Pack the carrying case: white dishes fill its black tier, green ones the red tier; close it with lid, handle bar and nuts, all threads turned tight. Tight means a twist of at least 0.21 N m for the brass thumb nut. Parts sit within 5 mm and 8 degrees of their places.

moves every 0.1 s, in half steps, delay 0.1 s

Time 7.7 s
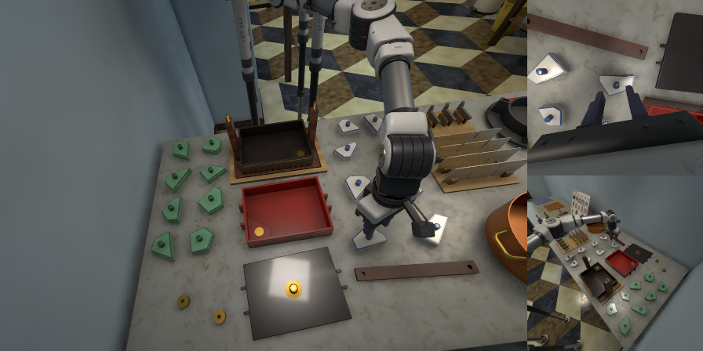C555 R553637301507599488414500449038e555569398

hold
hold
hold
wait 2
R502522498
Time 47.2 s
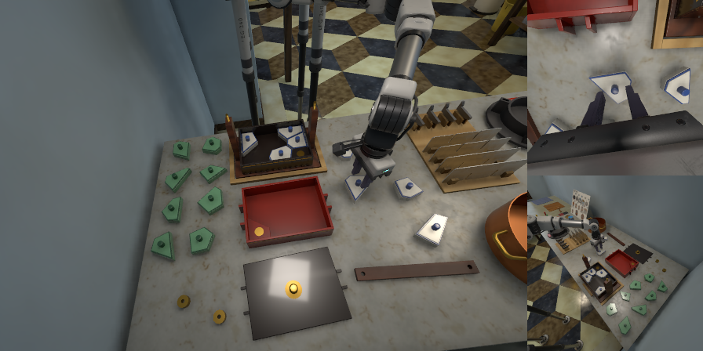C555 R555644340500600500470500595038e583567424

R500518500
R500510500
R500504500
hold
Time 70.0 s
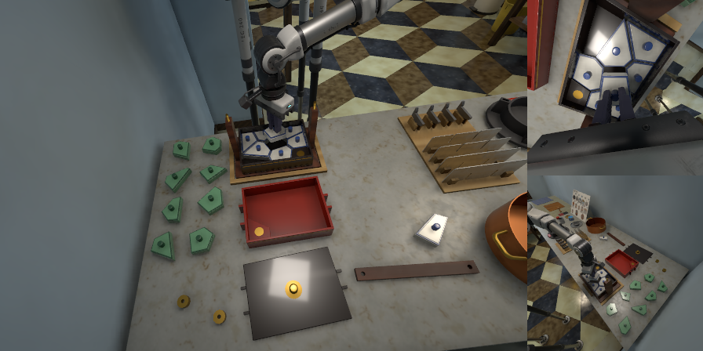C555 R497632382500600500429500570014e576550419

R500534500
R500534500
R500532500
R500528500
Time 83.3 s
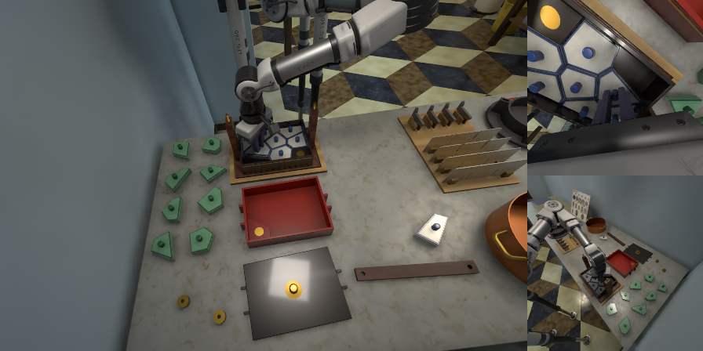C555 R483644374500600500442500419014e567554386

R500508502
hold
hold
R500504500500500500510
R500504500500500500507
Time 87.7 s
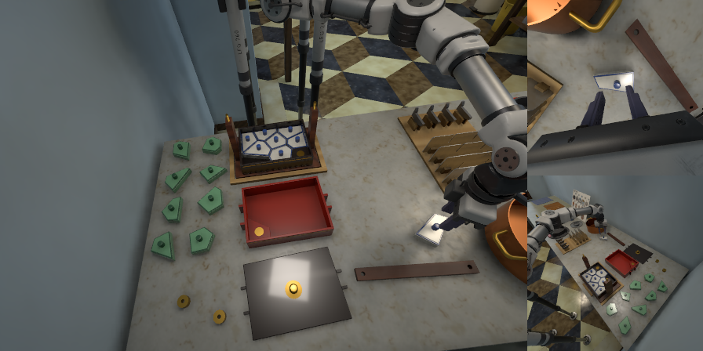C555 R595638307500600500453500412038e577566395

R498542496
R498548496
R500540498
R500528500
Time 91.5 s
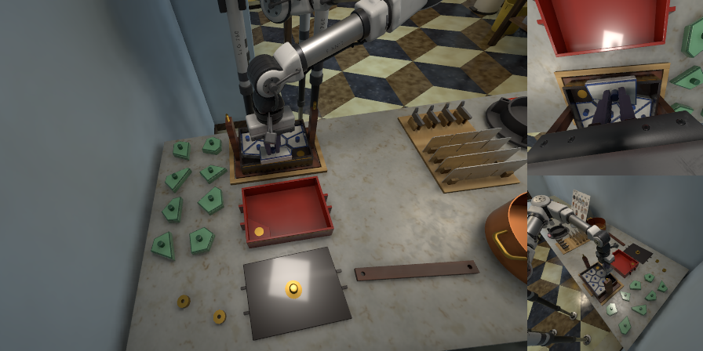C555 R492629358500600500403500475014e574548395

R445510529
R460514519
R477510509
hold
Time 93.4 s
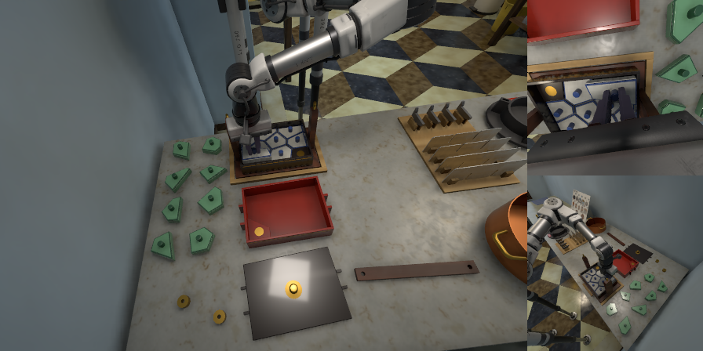C555 R480635363500600500403500477014e564551384

R498532498
R498532498e499530492
R500530498e499524494
R500524500
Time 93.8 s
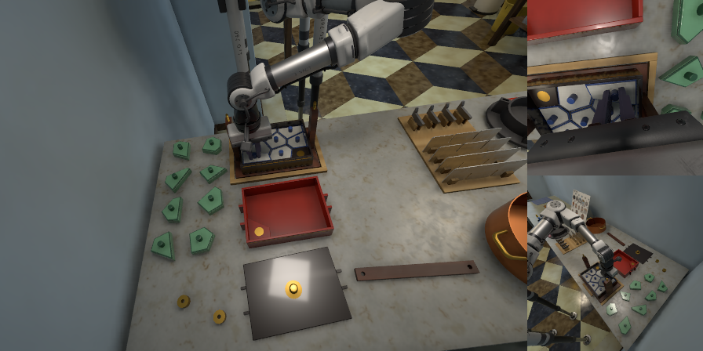C555 R480642363501600500403500477014e564555383

R500512500
hold
R500500500
hold
R500500500500500500510
R500500500500500500507
hold
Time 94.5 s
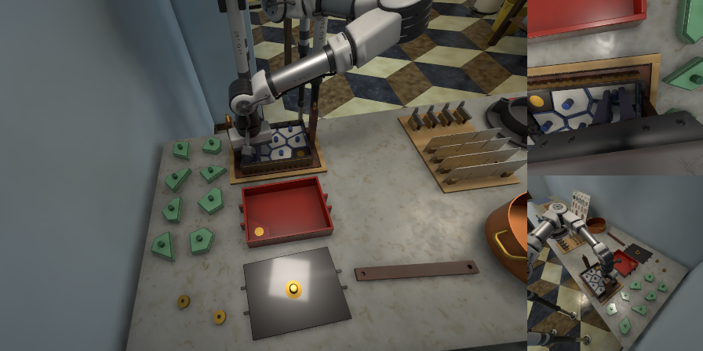C555 R480645363500600500403500477014e563557382

hold
hold
hold
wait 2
R500476500
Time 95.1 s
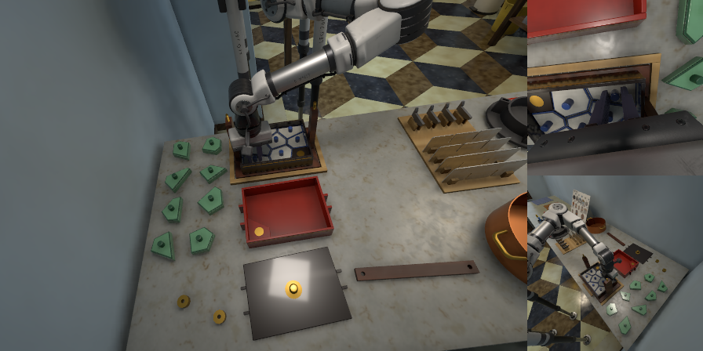C555 R480645363500600500403500477021e563557382

R502450496500504500500
R511434471500526500500
R519434441500550500505
R528450416500572500500
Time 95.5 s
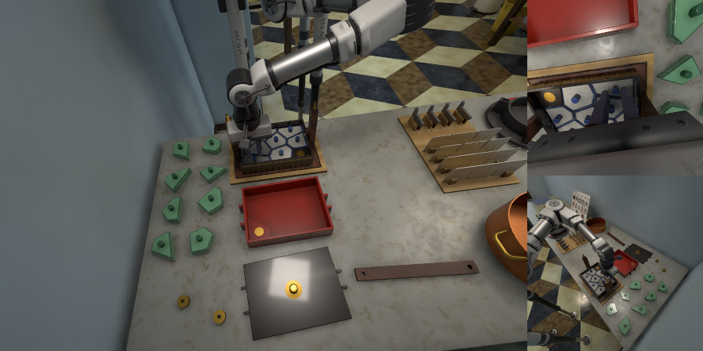C555 R480638362500600500402500480021e564552384

R535470403500588500510
R538484399500594500500
R539492401500594500508
R539498403500596500500
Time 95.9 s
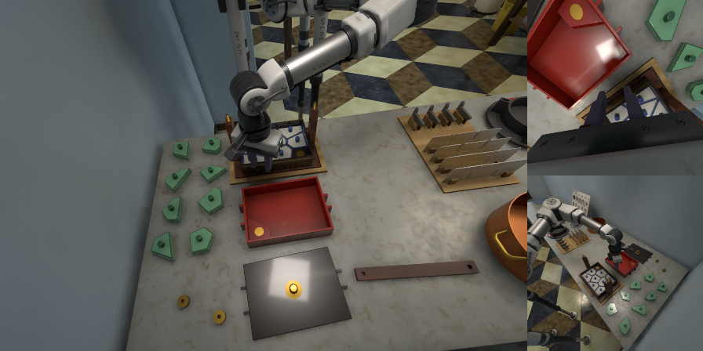C555 R488628341500600500409500542031e565552385

R539500403498596498500
R539500401498588498500
R539500401498578500500
R534502411498558500500
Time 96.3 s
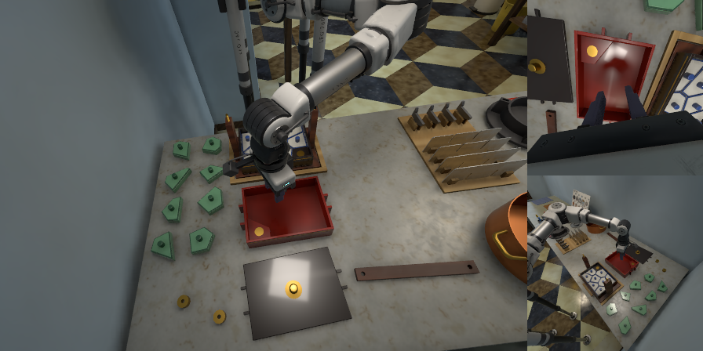C555 R497628320500600501456499590036e562557381

R530500428498538500500
R522500445498520498500
R517500456
R509500475
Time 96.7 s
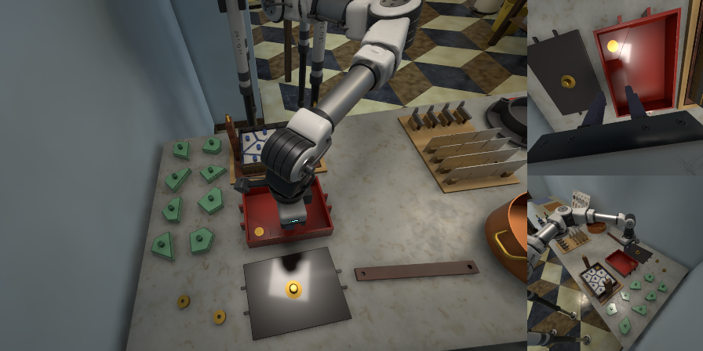C555 R503628306499600501485499599036e557560377

R503500492
hold
hold
hold
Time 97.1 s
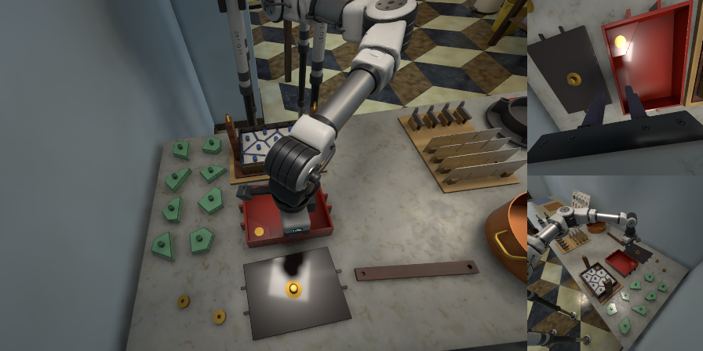C555 R504628301500600500486500599036e555560375

hold
hold
R500532500
R498562500
R498576502
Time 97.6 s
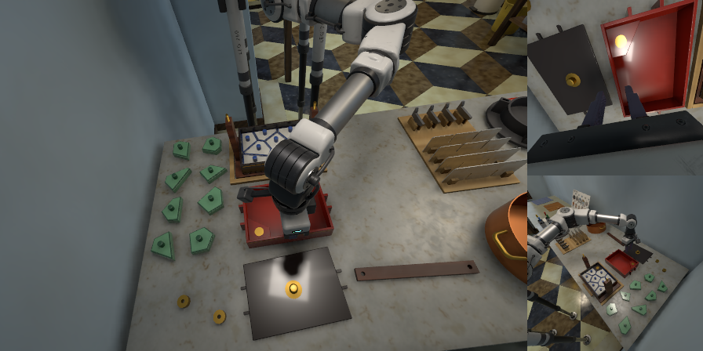C555 R504630301500600500486500599036e555561375

R498568500
R500556502
R500544500
R502536500
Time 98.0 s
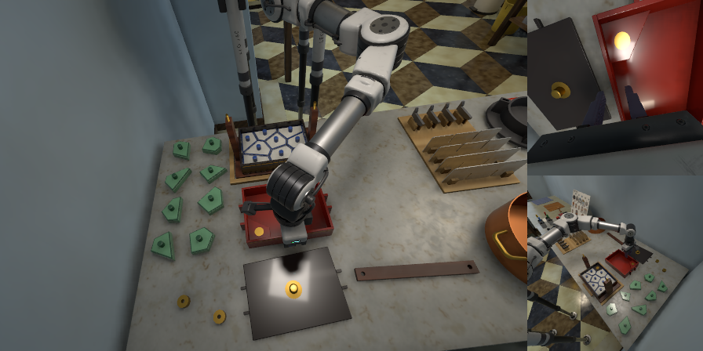C555 R504646302500600500486500599036e554569375

R500526500
R498514500
hold
R500500500
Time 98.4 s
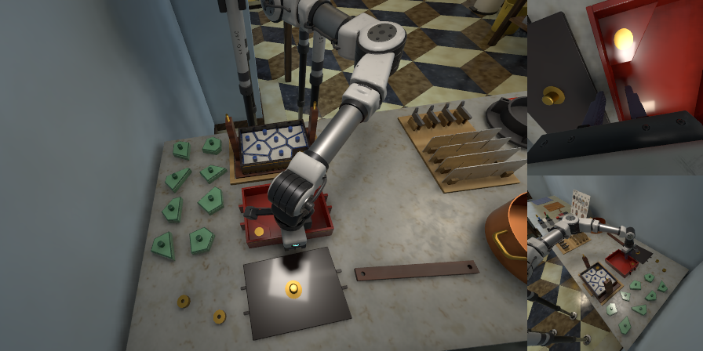C555 R504650301500600500486500599036e554572374

R500500500500500500465
hold
hold
hold
hold
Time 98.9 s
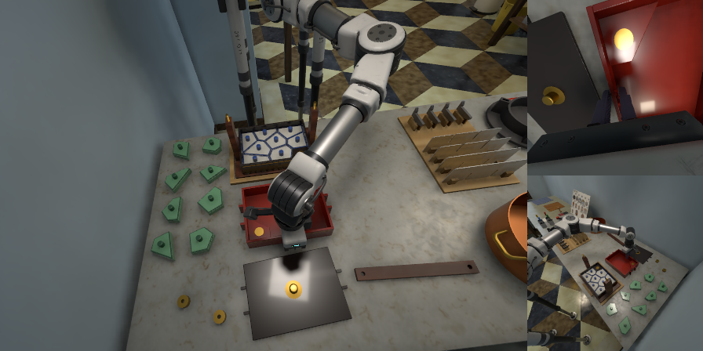C555 R504650301500600500486500599009e554572374

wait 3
R500500500500500500500
hold
hold
R500474500
R502444500
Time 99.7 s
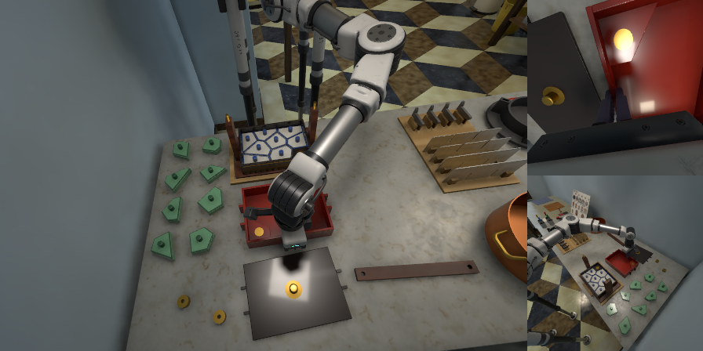C555 R504650301500600500486500599006e554572374

R502416500
R500404500
R500398502
R500398504
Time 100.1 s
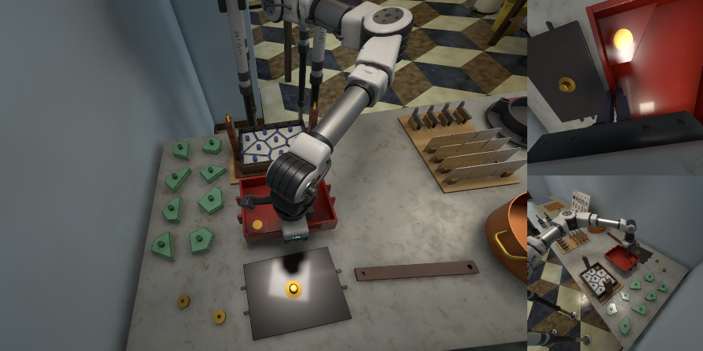C555 R504635301500600499486501599006e555564375

R499398508
R498400514502502500500
R497404529
R495412545
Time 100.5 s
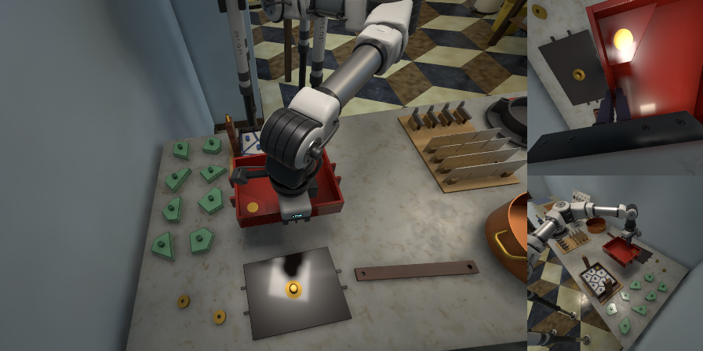C555 R504614303500600500486500599006e556553377

R493426563
R491440578502502502500
R488460590e541478541
R489476596502502500500
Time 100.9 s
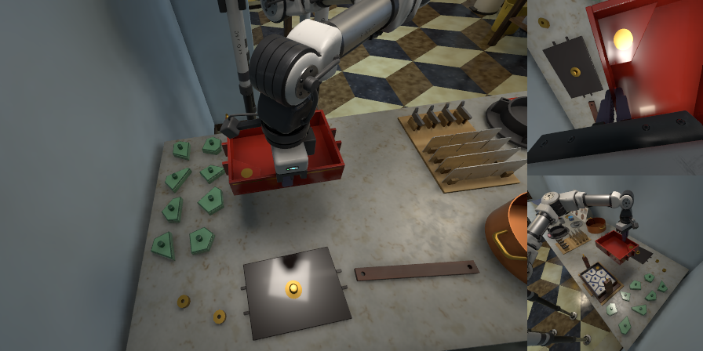C555 R502598315500600500487500599006e561543384

R488490600
R488500602
R488508602
R489514598502502502500
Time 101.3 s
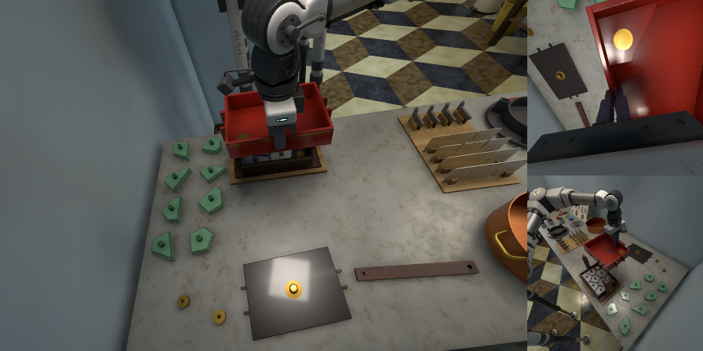C555 R500595336501600499488501599006e570540393

R490522586
R490530572
R492538549
R495538527
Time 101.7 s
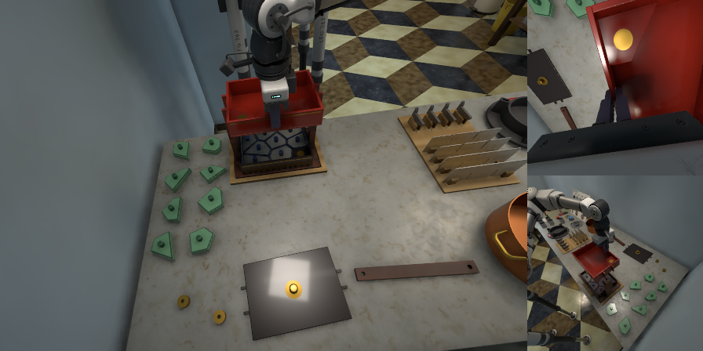C555 R498599354500600499489501599006e575539401

R497522510
R500506504
hold
hold
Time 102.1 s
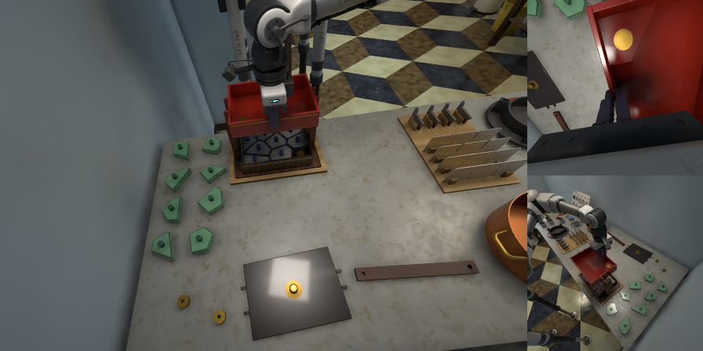C555 R497604358500600500489500599006e577541401

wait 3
R498502500
R498506500502498500500
R498510502
R498510502
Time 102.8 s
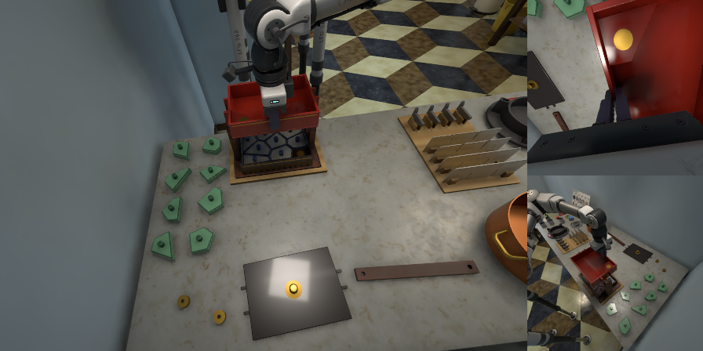C555 R497605358500600500488500599006e576542401

R500510502
R500510500
R500514500
R500516500
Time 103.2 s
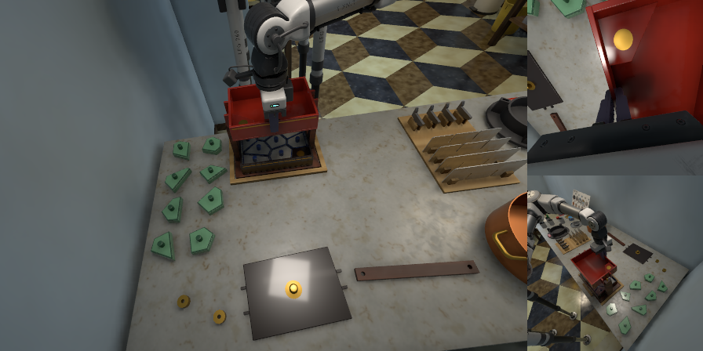C555 R497608358500600500488500599006e576543400

R500510500
hold
hold
R500498502
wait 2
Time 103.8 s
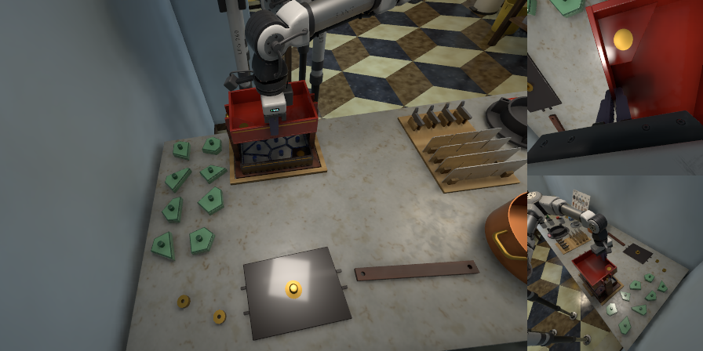C555 R497610358500600500488500599006e576544400

hold
R500520500
R500542500
R500554500
R500554500502500502500
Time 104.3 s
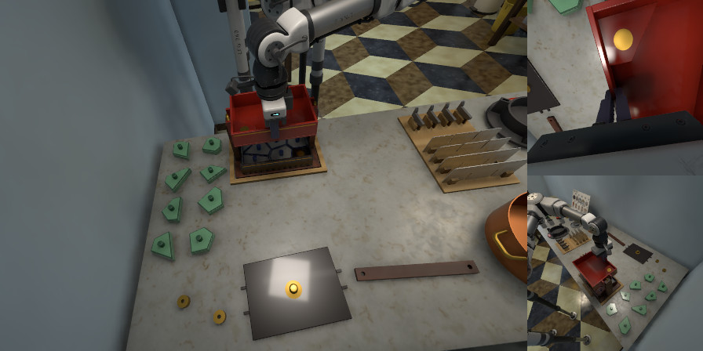C555 R497614358500600500488500599006e577546399

R498552500
R500550500
R500546500
R500538500
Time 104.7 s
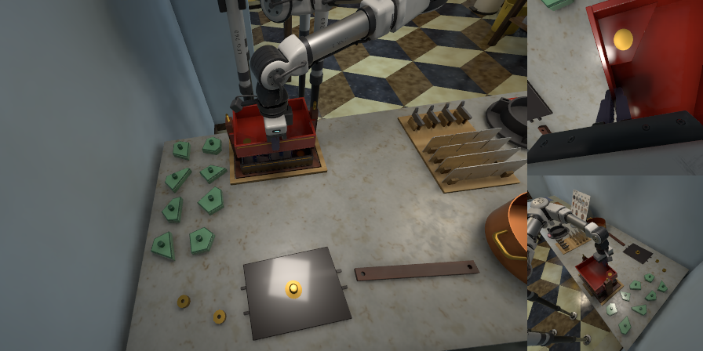C555 R497626358500600500488500599006e577551397

R500528500
R500520502
R500514502
R500510500
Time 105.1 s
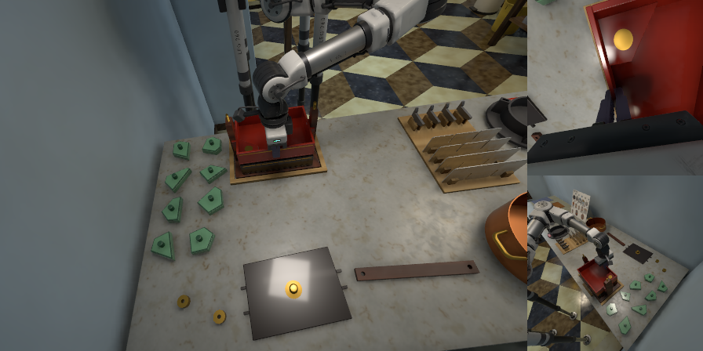C555 R497633358500600500488500599006e577555396

R500506500
hold
hold
hold
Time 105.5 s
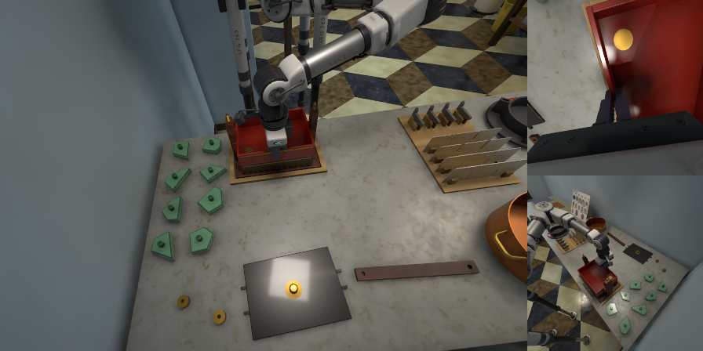C555 R497635358500600501488499599006e576556396

R500502500
hold
hold
R500504500500500500524
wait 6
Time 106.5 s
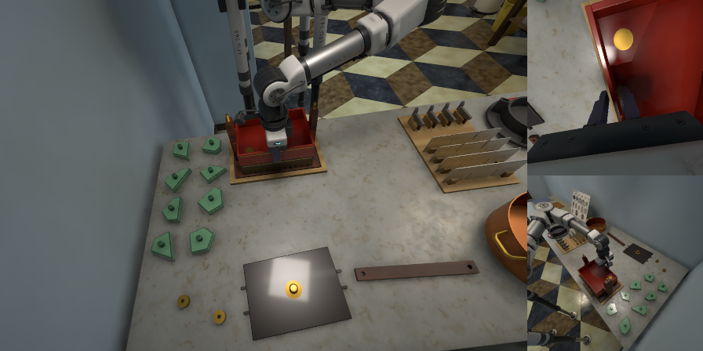C555 R497635358500600501488499599024e576556395

hold
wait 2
R500480500
R500456500
R500432500
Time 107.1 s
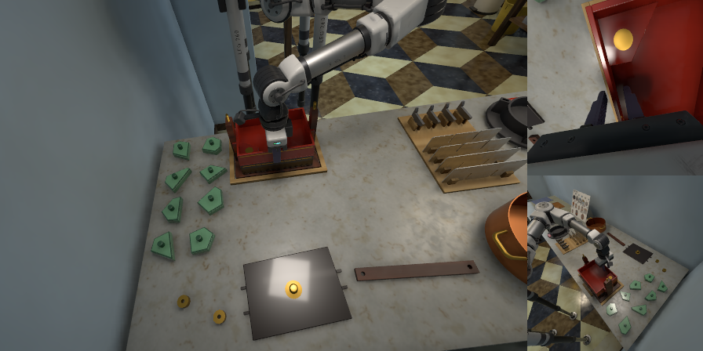C555 R497635358500600501488499599030e576555396

R500420500
R500414500
R500416500
R500426500
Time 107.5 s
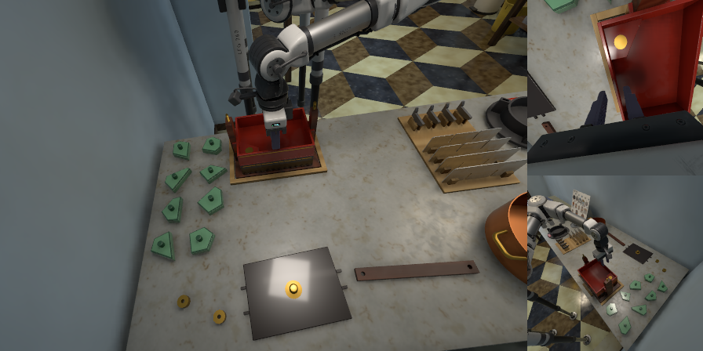C555 R497618358500600500488500599030e577547399

R500440500
R500452500
R502462500
R500478500
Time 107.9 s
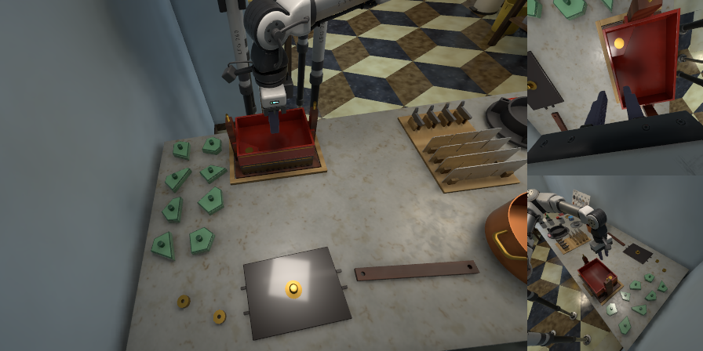C555 R497605358500600500488500599030e576541401

R500494500
hold
hold
B499499500
B495494500
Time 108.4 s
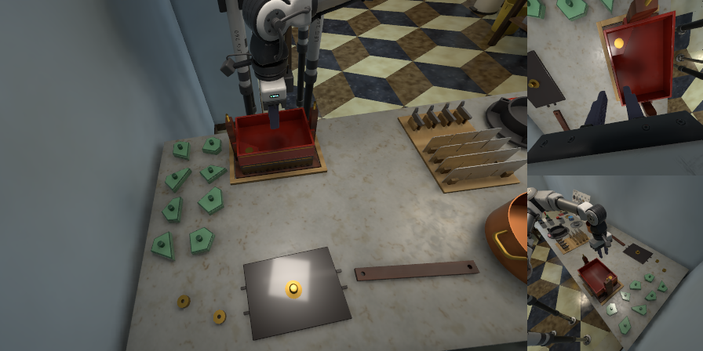C555 R497601358500600501488499599030e576539401

B488485500
B481477500
B478474501
B481477501
